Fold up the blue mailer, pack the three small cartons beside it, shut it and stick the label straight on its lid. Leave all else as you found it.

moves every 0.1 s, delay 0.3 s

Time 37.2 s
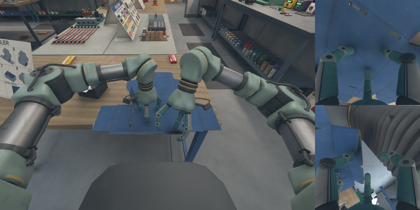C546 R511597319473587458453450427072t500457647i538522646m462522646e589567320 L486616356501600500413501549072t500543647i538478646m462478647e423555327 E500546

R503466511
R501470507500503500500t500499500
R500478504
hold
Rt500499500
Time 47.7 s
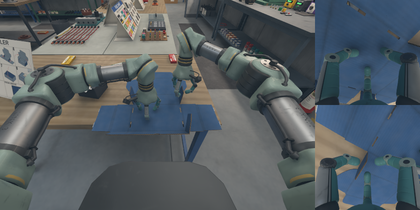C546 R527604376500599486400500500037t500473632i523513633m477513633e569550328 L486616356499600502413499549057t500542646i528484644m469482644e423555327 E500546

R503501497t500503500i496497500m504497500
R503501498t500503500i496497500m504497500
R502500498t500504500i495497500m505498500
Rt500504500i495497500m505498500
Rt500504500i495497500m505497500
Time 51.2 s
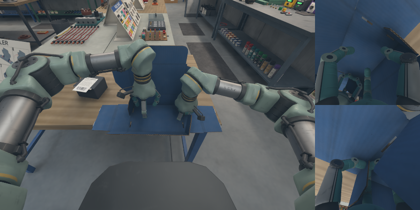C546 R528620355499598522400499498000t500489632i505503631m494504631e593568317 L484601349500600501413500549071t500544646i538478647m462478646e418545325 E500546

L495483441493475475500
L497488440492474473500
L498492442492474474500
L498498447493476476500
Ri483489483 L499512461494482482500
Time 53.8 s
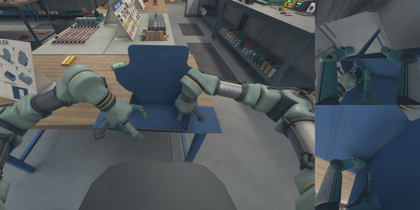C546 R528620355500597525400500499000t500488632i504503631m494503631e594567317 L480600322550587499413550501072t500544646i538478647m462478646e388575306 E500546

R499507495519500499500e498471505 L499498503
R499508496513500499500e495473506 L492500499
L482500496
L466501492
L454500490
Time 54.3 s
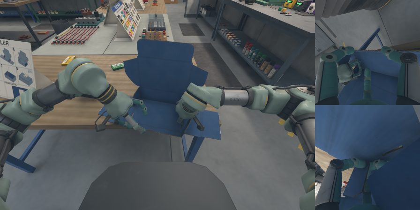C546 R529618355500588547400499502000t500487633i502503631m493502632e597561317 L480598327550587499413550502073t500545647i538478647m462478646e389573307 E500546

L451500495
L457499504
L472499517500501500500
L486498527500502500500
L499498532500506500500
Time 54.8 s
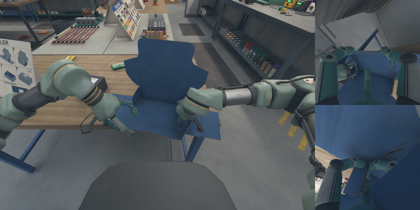C546 R529618354500586551400498502000t500487634i502503631m492502632e597555317 L468598325550587499413550502072t500544647i538478647m462478646e379572299 E500546

L509498533500511500500
L517498529500519500500
L524497524500527500500
L530497516501532500500
L534498509501535500500
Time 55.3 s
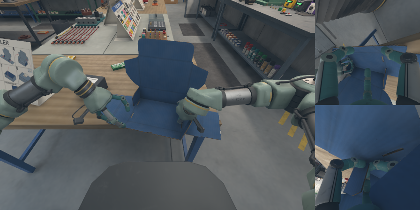C546 R529618354500586551400499502000t500487634i502503631m492502632e597555317 L462598334550586496414550506072t500544647i538478647m462478646e378570298 E500546

L535498500501536500500
L535499493500536500500
L532499485500536500500
L529499479500535500500
L524500473500533500500
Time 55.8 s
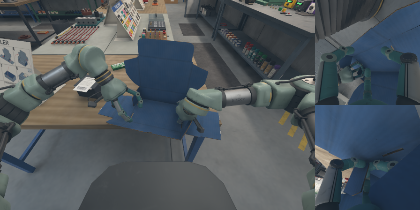C546 R528618354500586551400499502000t500487634i502503631m492502632e597555317 L472597339545586478423550539072t500544647i538478647m462478646e392565312 E500546

L520500470500530500500
L514500473500523500500
L509500479500516500500
L503499491500506500500
L498498503500498500500
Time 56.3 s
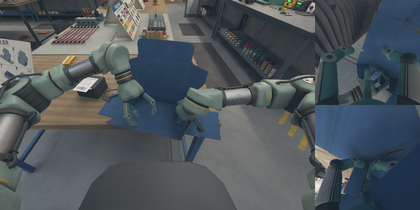C546 R528618354500586551400498502000t500487634i502503631m492502632e597555317 L483598331530586460448550569072t500544647i538478647m462478646e405560320 E500546

L496491513500492500500
L494483518500489500500
L493473516500490500500
L490468511501491500500
L478470505502486499500
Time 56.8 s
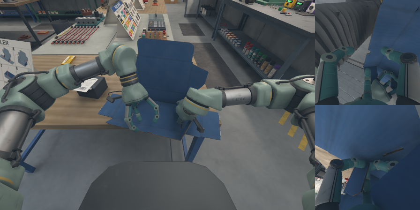C546 R528618354500586551400498502000t500487634i502503631m492502632e597555317 L484597328526586457455550574072t500544647i538478647m462478646e408559321 E500546

L464478500502480499500
L448487497503473498500
R500510498 L438493495503468498500
L433497494503465498500
L432499494503463498500
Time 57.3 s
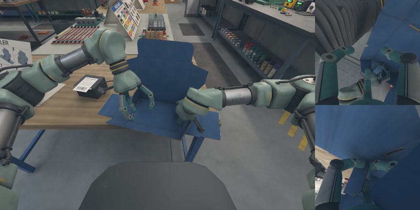C546 R528618354499586551400498502000t500487634i502503631m492502632e597555317 L479587332533587463443549566072t500544647i538478647m462478646e401554319 E500546

L433502494503465498500
L436507494503468499500
L442520496502476499500
L449535497501484500500
L456548499501491500500
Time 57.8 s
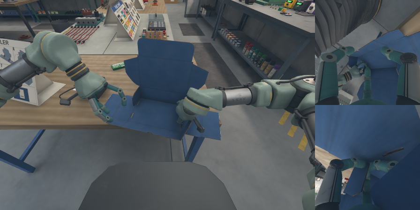C546 R529618354500586551400499502000t500487634i502503631m492502632e597555317 L455586332547587486421549537072t500544647i538478647m462478646e376558298 E500546

L463554500
L472555500
L482552500500500500500
L490543499
L496532499
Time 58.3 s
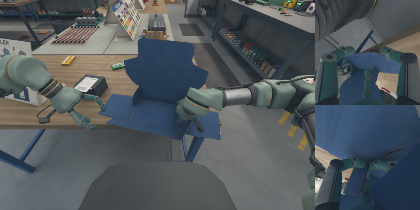C546 R529618354500586551400499502000t500487634i502503631m492502632e598555317 L436599331550586499415550520072t500544647i538478647m462478646e363563279 E500546

L499518499
hold
hold
L501500500
hold
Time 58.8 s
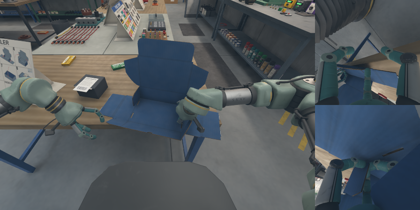C546 R529618354500586551400499502000t500487634i502503631m492502632e598555317 L431615331551586499415550519072t500544647i538478647m462478646e362568274 E500546

hold
R500510498501501498500 L499489500
R500509498499501498500 L497479501
R500509498496500499500 L496467505
R500508498493500499500 L497462511
R501508498490500499500 L505468528500500501500
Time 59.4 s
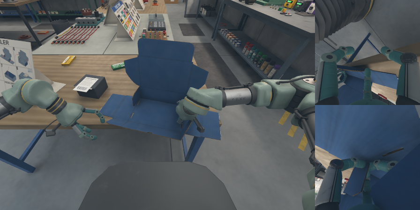C546 R529618354500587550400499502000t500487634i502503631m492502632e598555317 L431615331550586499415550520072t500544647i538478647m462478646e362568274 E500546

R501507498488500499500 L514479545500501502500
R500507498486500499500 L522491560501501503500
R500506498486499500500 L527497569501501503500
R500506498485499500500 L529499571501501503500
R500505498485499501500 L529499572501501503500
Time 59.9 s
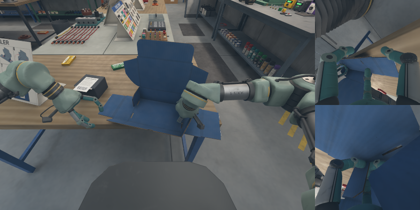C546 R529619354501592540400500503000t500487633i502503631m492502632e597555318 L431604340550587499415549520072t500544647i538478647m462478646e364565280 E500546

R500505498485499500500 L529500572501501503500
R500504498485499500500 L529501572502501503500
R500504498486499500500t500515489 L527502569
R500504498486499501500 L524504565
R500504497488500501500 L520509555
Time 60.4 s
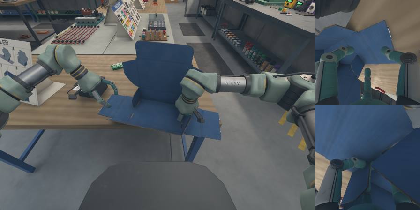C546 R529619354501598522400500503000t500488633i503504631m493503632e595554318 L442604367547588498414546522072t500544647i538478647m462478646e382564303 E500546

R500504497490500501500 L518515542
L514519525
L510519510
L505515499
L502509494
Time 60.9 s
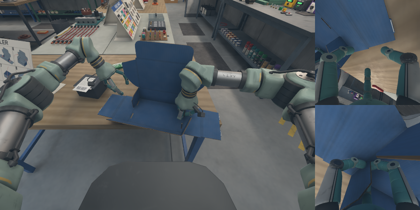C546 R529619353500600506400500503000t500488632i503504631m493503632e592554319 L450607389546589498414545523072t500544647i538478647m462478646e407559320 E500546

L498504489501499501500
L496502484500497501500
L492501478500494500500
L490501473500492500500
L488501467499490499500t500503501
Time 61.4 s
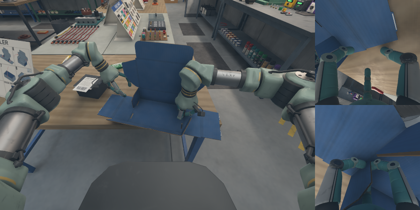C546 R529619353500600505400500503000t500488632i503504631m493503632e592554320 L452612390545589499413544523071t500543646i538478647m462478646e410561321 E500546

L488501463499488499500
L489501461499487499500
L490501461499488500500t500504501
R500504499499500500500 L492501465499489500500
L494501470499491500500t500505501
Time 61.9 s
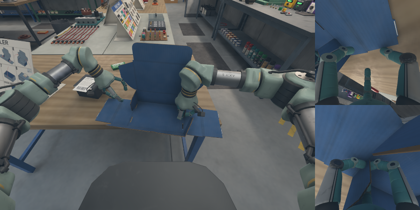C546 R529620353500600505400500503000t500488633i503503631m493503632e592554320 L448612380545589505411544513071t500542646i538478647m462478646e396566314 E500546

Ri484490483 L496500479499493499500
L498498489
L498492496
L497484500t500504500
L496476493
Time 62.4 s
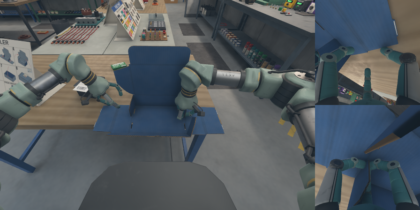C546 R528620353500600504400500502000t500488632i504503631m493503631e592554320 L445612369543589511410543502072t500544647i538478647m462478646e384569304 E500546

L496471480t500501499
L497471462t500498500
L498472446t500497500
L502475437t500497500
L509477433498501499500
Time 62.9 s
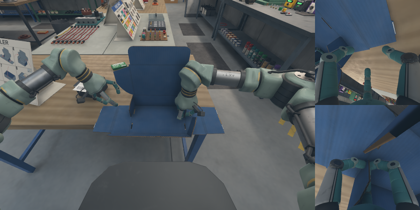C546 R528620353500600504400500502000t500488632i504503631m493503631e592554320 L444605366544589511410544500074t500548647i538478647m462478646e382567302 E500546

L518478434
L527479437496502498500
L533479439496503497500
L537479440495503497500
L538479440495503496500
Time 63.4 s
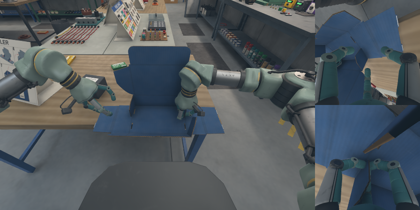C546 R528620353500600504400500502000t500488632i504503631m493503631e592554320 L446596343544589510411545500072t500545647i538478647m462478646e372564292 E500546

L538479440495503496500
L534481446495503497500
L529485455496502497500
L520489469
L512494482498501499500
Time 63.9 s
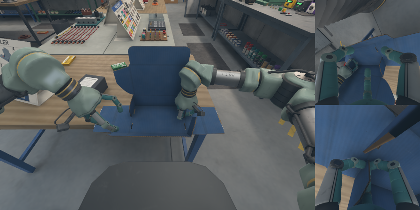C546 R528620353500600504400500502000t500488632i504503631m493503631e592554320 L460588321548587504413548500072t500545647i538478647m462478646e372564292 E500546

hold
hold
hold
hold
R502504499500500501500 L510501499
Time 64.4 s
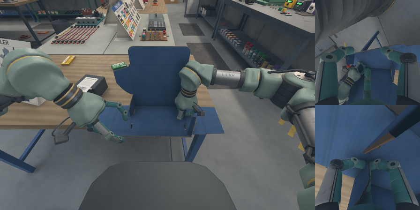C546 R528620353500600504400500502000t500488632i504503631m493503631e591554320 L466585311550587500413550500072t500545647i538478647m462478646e375564296 E500546

R502505499500500503500 L520504498
R502506499500500507500 L538508497
R502507499499500510500 L553512496
R502508499499500512500 L565515495500501500500
R502510499499500512500 L570517495
R501510499500500511500 L569518496
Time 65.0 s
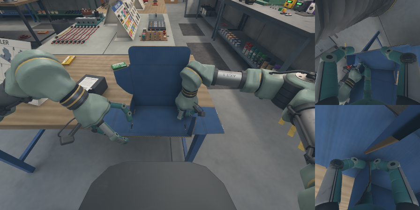C546 R529620353498600504400497502000t500488632i504503631m493503631e593555320 L470586310550587500413550500072t500545647i538478647m462478646e379565300 E500546

R501511499500500509500 L564520496
L554522498
L544524501
L531520507
L520515512
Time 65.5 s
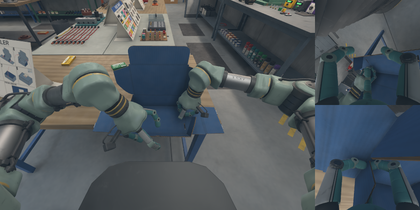C546 R528620354484599505401484502000t500489631i504504631m494504632e599559316 L495593309550587499413550501072t500545647i538478647m462478646e402571317 E500546

L511507518
L505501521
L502497523
L500495524
L500494524
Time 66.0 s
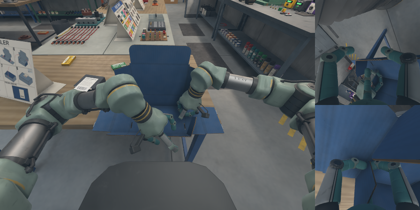C546 R528620354482598505402482502000t500490630i504504631m494504632e599560316 L507600312550587499413550501072t500545647i538478647m462478646e414575321 E500546

L500494523
R499510498503501501500 L500494519
R499510498507501501500 L500494515
R499510498513502501500 L500496509
R499510498517503501500 L500497505
